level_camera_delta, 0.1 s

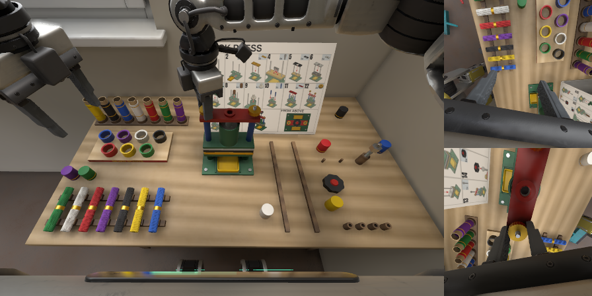R -41 308 330, 0 100 0, 39 0 -92, 29. L -258 226 232, 0 100 0, 33 1 94, 70. Base. Head 0 55. Camera 535, 0 82 57, 100 0 0

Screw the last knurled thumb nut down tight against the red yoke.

R500501500500521500489 L500500500
